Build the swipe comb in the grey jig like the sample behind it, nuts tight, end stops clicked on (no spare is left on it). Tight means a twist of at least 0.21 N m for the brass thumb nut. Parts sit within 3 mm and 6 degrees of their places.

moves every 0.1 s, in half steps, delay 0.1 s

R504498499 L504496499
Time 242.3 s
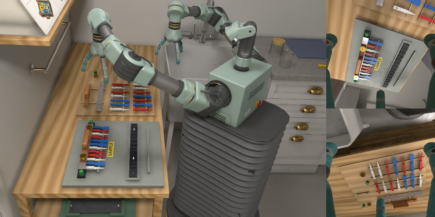C535 R527689648500600500437500422142t500418647i571541647m429541647e585646685 L446679574500600500563500577142t500582647i571459647m429459647e481639516

B500500502
B500499507
B499499513
B499498521
B499498528
B499497535
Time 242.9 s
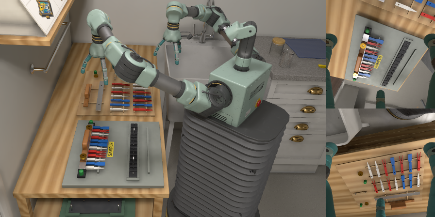C535 R525689646500600500440500420142t500418647i571541647m429541647e582646684 L446679569500600500561500579142t500582647i571459647m429459647e484639512

L502498502 B498496541
B497495548
B497495555
B498495560
B498494565
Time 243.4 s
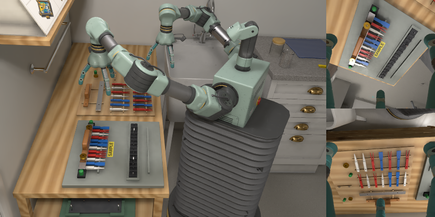C535 R516689634500600500452500412142t500418647i571541647m429541647e566646681 L449679546500600500548500588142t500582647i571459647m429459647e495639495

B497493570
B497493575
B497493578
B497492582
B496492585
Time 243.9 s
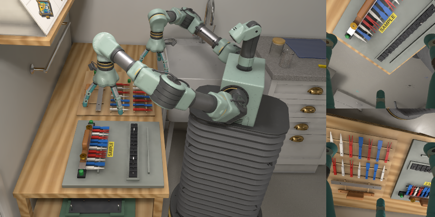C535 R504689612500600500475500403142t500418647i571541647m429541647e541646670 L462679511500600500525500597142t500582647i571459647m429459647e518639473

B496492588
B496492589
B496491591
B496491591
B497492591
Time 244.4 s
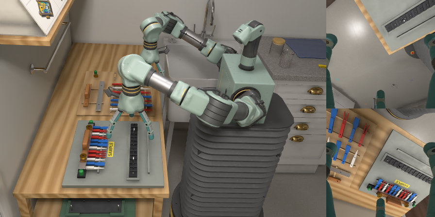C535 R498689582500600500506500400142t500418647i571541647m429541647e516646649 L489679473500600500494500600142t500582647i571459647m429459647e554639454

B497492591
R500498502 B497492590
L502498502 B496491589
B496492586
B496492584
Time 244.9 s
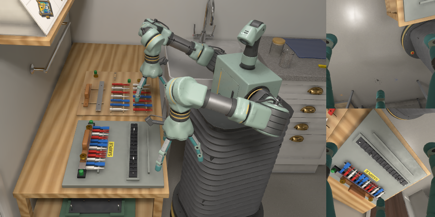C535 R502689551500600500537500407142t500418647i571541647m429541647e498646620 L527679444500600500463500593142t500582647i571459647m429459647e595639446

B497493580
B497493577
B497493572
B497493568
B498494562
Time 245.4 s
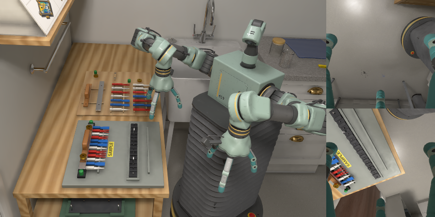C535 R513689526500600500561500421142t500418647i571541647m429541647e491646591 L567679430500600500439500579142t500582647i571459647m429459647e632639451

B498495557
B498496551
B498496545
B498496538
B498497531
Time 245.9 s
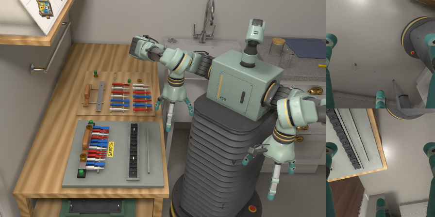C535 R525689510500600500575500434142t500418647i571541647m429541647e490646570 L596679427500600500425500566142t500582647i571459647m429459647e656639460

B499498524
B499499517
B500499511
hold
hold
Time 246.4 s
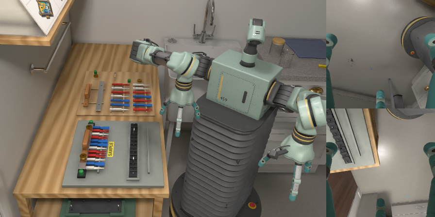C535 R531689505500600500580500441142t500418647i571541647m429541647e491646561 L609679427500600500420500560142t500582647i571459647m429459647e665639465

hold
hold
hold
hold
hold
R487504520500494500500t500502500i498499500m502499500
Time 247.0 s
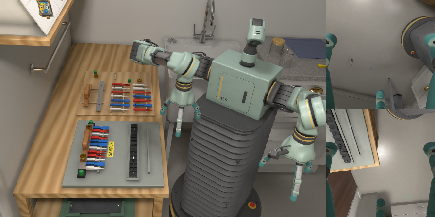C535 R531689505500600500581500441142t500418647i571541647m429541647e491646561 L609679427500600500420500560142t500582647i571459647m429459647e665639465

R472510541500486500500t500511500i491495500m509495500
R452520569500476500500t500512500i490494500m510494500
R438526591500468500500t500510499i491495499m509495499
R424532608500462500500t500507499i491495499m509495499
R420534616500458500500t500505500i490494500m510494500
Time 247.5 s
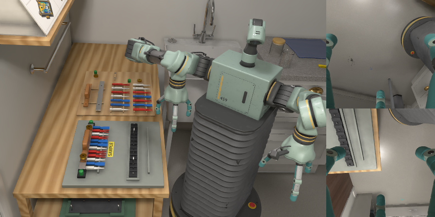C535 R524692514500600500587500451120t500432646i559534647m441534647e486648569 L609679427500600500420500560142t500582647i571459647m429459647e665639465

R416536619500458500500t500505500i489494500m511494500
R416536621500456500500t500506500i489494500m511494500
R416536621500456500500t500508500i490494500m510494500
R416538621502456500500t500508500i490494500m510494500
R416538621500456500500t500509500i490494500m510494500
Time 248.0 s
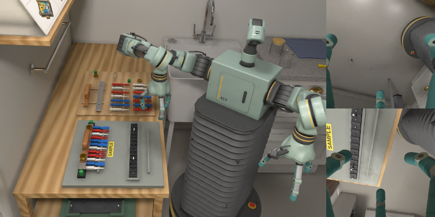C535 R508699536500600500597500477089t500442646i543525647m457525647e475653594 L609679427500600500420500560142t500582647i571459647m429459647e665639465

R416538621500456500500t500509500i490494500m510494500
R416536621500456500500t500509500i490494500m510494500
R416536621500456502500t500512500i490494500m510494500
R416536621502456502500t500512500i490494500m510494500
R416538621502456502500t500512500i489494500m510494500
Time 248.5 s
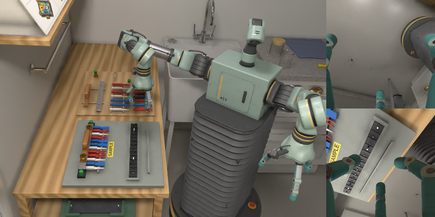C535 R491707559500600499600500506055t500458647i528516647m472516647e473661623 L608679427500600500420500560142t500582647i571459647m429459647e665639465

R416538619502456500500t500512500i495497500m506497500
R416538621500456500500t500512500i495497500m505497500
R416538619500456500500t500512500i497498500m503498500
R418536619500456502500t500507497i488493495m512493495
R421534614500456502500t500502500i499499500m501499500
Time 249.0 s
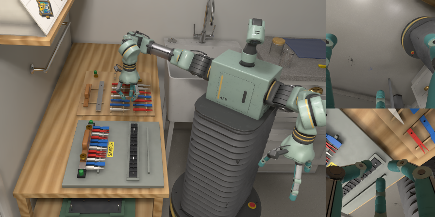C535 R475714581501600499594500533028t500477646i518510647m482511647e479673648 L608679427500600500420500560142t500582647i571459647m429459647e665639465

R428532605500460502500t500508497i490495495m510495495
R441526589500466502500t500519492i480489487m520489487
R456520568502474502500t500500501i500500501m500500501
R475510543t500492504i511506506m489506506
hold
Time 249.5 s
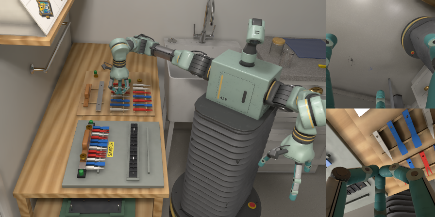C535 R463720599500600500584500554006t500486644i508504643m492504642e486682661 L608678427500600500420500560142t500582647i571459647m429459647e665639465

hold
R500498502500498500500
Ri501501500
hold
hold
R506496497 B500499500
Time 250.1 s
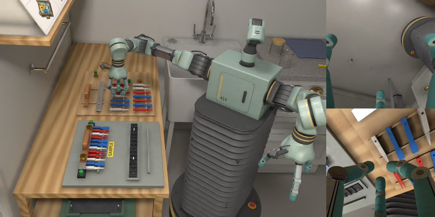C535 R461721601500600500583500556024t500479646i517510646m483510647e487683663 L608679427500600500420500560142t500582647i571459647m429459647e665639465

R509496494 B499496500
R513496490 B499492500
R516498485 B498489500
R519500483 B498488500
R523500478 B497486500
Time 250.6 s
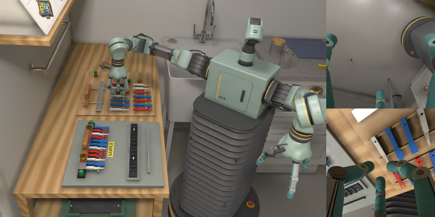C535 R461720601500600500583500556024t500479646i518510646m483510647e485683664 L606679430500600500420500560142t500582647i571459647m429459647e663639467

R528498475 B497485500
R530496473 B497484500
R528496473 B498485500
R528496473 B498486500
R524498476 B498488500
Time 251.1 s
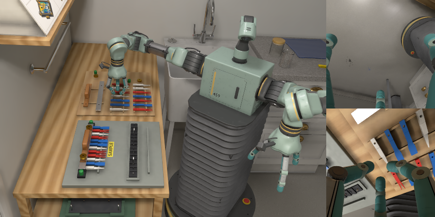C535 R460721602500600500583500556024t500479646i518510646m483510647e478681667 L601678435500600500420500560142t500582647i571459647m429459647e658639473

R523496480 B498490500
R520496485 B499493500
B499496500
hold
R506496497
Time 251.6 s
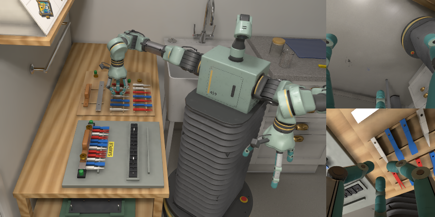C535 R461721601500600500583500556024t500479646i518510646m483510647e473680668 L598678438500600500420500560142t500582647i571459647m429459647e655639476

hold
hold
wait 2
R502498502 L502496502
Re500494498 L502492502e496494499
Re500488500 L502484502e496488499
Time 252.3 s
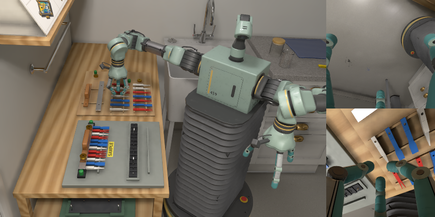C535 R461721601500600500583500556024t500479646i518510646m483510647e473680668 L598678438500600500420500560142t500582647i571459647m429459647e655639476

Re500482500 L502478502e496480499
Re500476502 L502470502e496474499
Re502472502 L502466502e496468499
R502500502e503466504 L502458502e496462499
Re503460504 L502454502e496456499
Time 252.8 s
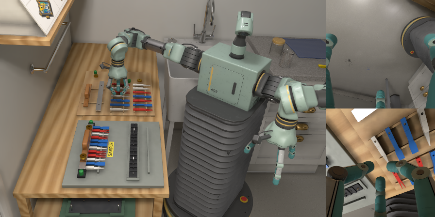C535 R461721601500600500583500556024t500479646i518510646m483510647e474677669 L598674438500600500420500560142t500582647i571459647m429459647e655635476

Re503456504 L502448502e496450499
Re502452502 L502446502e496446499
Re500450502 L504442501e496444499
Re500450500 L502438502e494442499
Re500448500 L502436500e494442499
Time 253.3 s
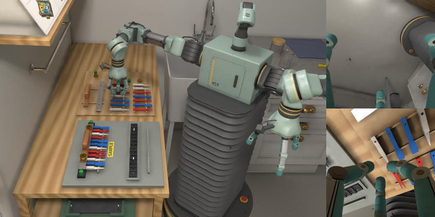C535 R461721601500600500583500556024t500479646i518510646m483510647e474669670 L598664438500600500420500560142t500582647i571459647m429459647e655625476

Re500446498 L502436500e494440499
Re497444496 L502436502e494440499
Re497444494 L502438502e494440499
Re495444493 L502438502e496442499
R502496502e494442491 L502440502e495442497
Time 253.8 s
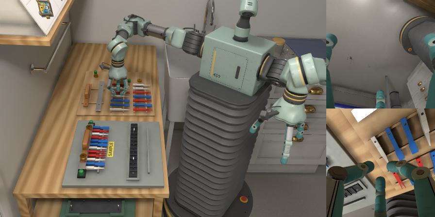C535 R461721601500600500583500556024t500479646i518510646m483510647e475659670 L598652438500600500420500560142t500582647i571459647m429459647e655614476

Re494440489 L504444501e497444496
Re492444489 L504450501e497450496
Re492452489 L504456501e497456496
Re492460489 L502462502e496462499
R502496500e494468491 L502466502e494468499
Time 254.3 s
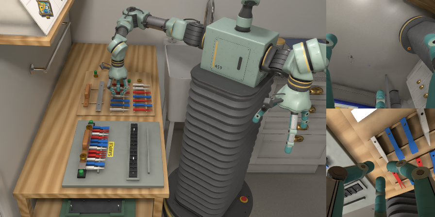C535 R461721601500600500583500556024t500479646i518510646m483510647e474648669 L598643438500600500420500560142t500582647i571459647m429459647e655604476

Re494476491 L502472502e494476499
L502480502e494484499
hold
hold
hold
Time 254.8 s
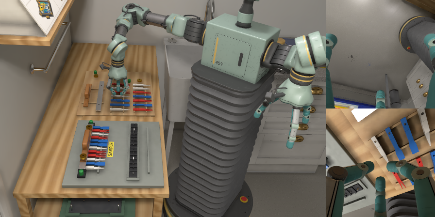C535 R461721601500600500583500556024t500479646i518510646m483510647e473644668 L598639438500600500420500560142t500582647i571459647m429459647e655599476

hold
R502518502
R504544499
R506578499
R506596497 L502496502
R506594497
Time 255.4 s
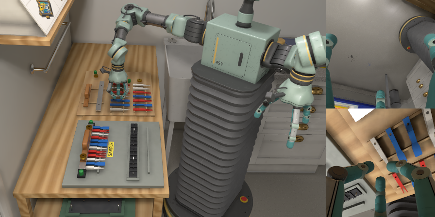C535 R461728601500600500583500556024t500479646i518510646m483510647e472644666 L598639438500600500420500560142t500582647i571459647m429459647e655599476

R506578497
R504550499
R504524501
hold
hold
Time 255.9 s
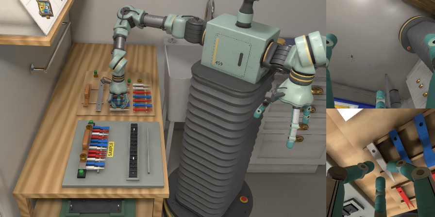C535 R462741600500600500583500556024t500479646i518510646m483510647e469645660 L598639438500600500420500560142t500582647i571459647m429459647e655599476

hold
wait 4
R502494502
hold
hold
hold
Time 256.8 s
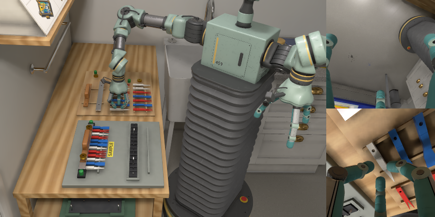C535 R462741600500600500583500556024t500479646i518510646m483510647e469645661 L598639438500600500420500560142t500582647i571459647m429459647e655599476

hold
R502508500
R502520500
R502528500
R502526502
R502518502
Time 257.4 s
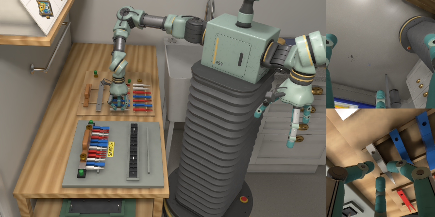C535 R462744600500600500583500556024t500479646i518510646m483510647e468646659 L598639438500600500420500560142t500582647i571459647m429459647e655599476

R502512502
hold
hold
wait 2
Rt500504500i496498500m504498500
hold
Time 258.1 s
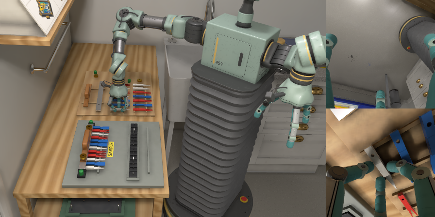C535 R462746600500600500583500556024t500479646i518510646m483510647e468646658 L598639438500600500420500560142t500582647i571459647m429459647e655599476

Rt500505500i496498500m505498500
Rt500505500i499500500m505497500
Rt500501500i497498499m503499499
Rt500503498i493496496m506497496
Rt500502498i492495496
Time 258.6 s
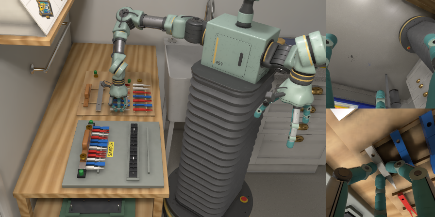C535 R462746600500600500583500556016t500485647i515509647m487507647e468646658 L598639438500600500420500560142t500582647i571459647m429459647e655599476

Rt500504498i491495496m506498497
Ri493496498m505500499
Ri493496497
hold
hold
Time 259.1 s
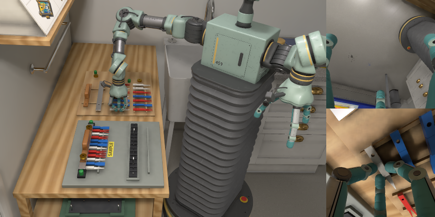C535 R462746600500600500583500556014t500485646i515508647m488506646e468646658 L598639438500600500420500560142t500582647i571459647m429459647e655599476

R505478495
R508458485
R517444455
R526442423500502498500
R535450393501502496500e466496414
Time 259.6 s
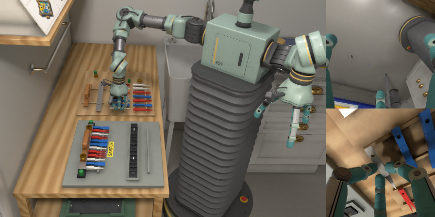C535 R463742598500600500583500556014t500485646i515508647m488506646e468646658 L598638438500600500420500560142t500582647i571459647m429459647e655599476

R540456374501502494500t500503499i492495496m506501498
R543462365501500492500
R544466361501500492500i492496497m506497498
R546468359501500492500
R548472358499500492500
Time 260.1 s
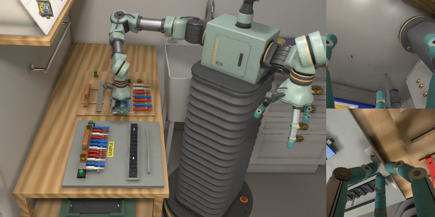C535 R469734575504600501583497556014t500485646i515508647m488506646e461645639 L598639438500600500420500560142t500582647i571459647m429459647e655599476

R548478356499502492500
R548482356499502492500m505500497
R548488356499502492500
R548490356501500492500
R548492356499500492500
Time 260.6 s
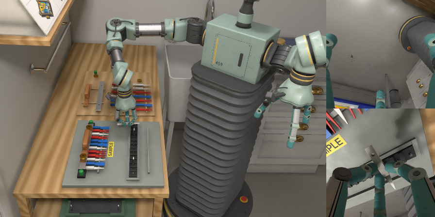C535 R478730548509600501583492555013t500486646i515508647m489505646e459646612 L598639438500600500420500560142t500582647i571459647m429459647e655599476

R548494356499500492500
R546494357499502494500
R546492357499502494500
R546492357499502494500i494495497m504501499
R546494359499500492500t500502499i494496497m504502499
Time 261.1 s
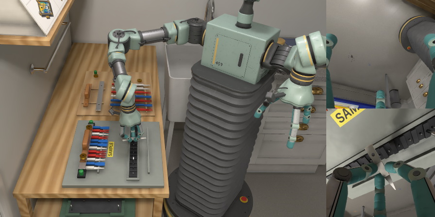C535 R486729520514599501583488554013t500486646i515508647m489505646e466648586 L598639438500600500420500560142t500582647i571459647m429459647e655599476

R544498369499500492500
R540504384
R529514414499500496500m503499499
R520524446
R510524474
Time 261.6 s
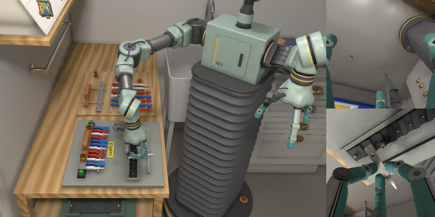C535 R494730496518598501582484554013t500486646i515508647m489505646e479652563 L599639438500600500420500560142t500582647i571459647m429459647e655599476

hold
R500504500
hold
hold
hold
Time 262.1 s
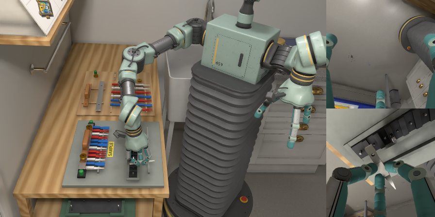C535 R495733492519598501582484554013t500486646i515508647m488505646e482654560 L599639438500600500420500560142t500582647i571459647m429459647e655599476

hold
hold
R499498506
hold
R499498506
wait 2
R501510504506498501500
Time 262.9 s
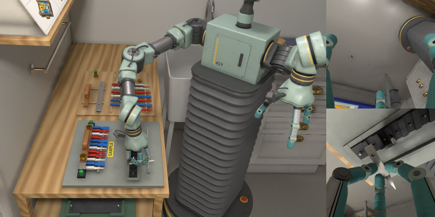C535 R495733492519598501582484554013t500486646i515508647m488505646e482654560 L599639438500600500420500560142t500582647i571459647m429459647e655599476

R503520504512496502500m504501498
R505530503518492501500
R504530501518492501500
R503524504514494502500
R503516504
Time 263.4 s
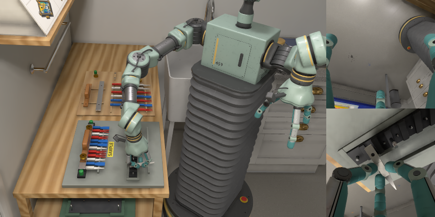C535 R495738492518598510581479555013t500486646i515508647m489505645e487657555 L599639438500600500420500560142t500582647i571459647m429459647e655599476

R501510506
R501508504
R501506504
R501504504
R501502504
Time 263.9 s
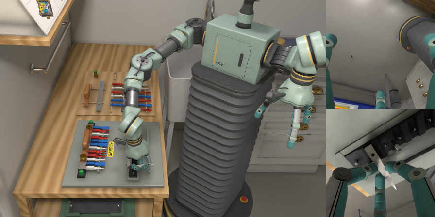C535 R495740492517598513580478556013t500486646i515508647m489505645e491658552 L598639438500600500420500560142t500582647i571459647m429459647e655599476

hold
hold
hold
Ri495497498m503500500
Rt500501500i498499499m501500500
Rt500499500i501500500m499500500
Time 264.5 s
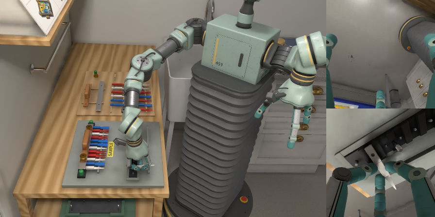C535 R495741492517598513580478556013t500486646i515508647m488505646e491659552 L599639438500600500420500560142t500582647i571459647m429459647e655599476

Rt500498500i502501500m498501499
Rt500496500i503501500m497502500
Rt500496500i503501500m497502500
hold
Rm499501500
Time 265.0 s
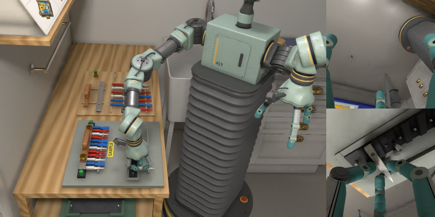C535 R496741492517598513580478556020t500483646i518510648m486507646e491659552 L599639438500600500420500560142t500582647i571459647m429459647e655599476

R501494506
R500478510t500498501
R499460518
R499452541i500501499m499501500
R499454569498500502500i499500499m498502500
R496468602m498502501
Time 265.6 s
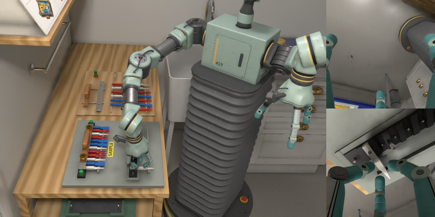C535 R495737494517598513580479556023t500480646i519510648m484508646e488656554 L598639438500600500420500560142t500582647i571459647m429459647e655599476

R496480626497500505500
R497490642495500505500i499500500m499501501
R496496651495500507500t500499500
R498496650495500505500e433478624
R498496650497500505500e445482620
